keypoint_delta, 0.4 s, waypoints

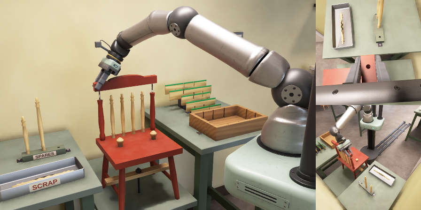R -252 294 1184, -53 80 -28, -46 0 89, 24. Base. Camera 585, 0 30 95, 100 1 0

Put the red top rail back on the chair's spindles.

R500516500491502520512502480 B500500500
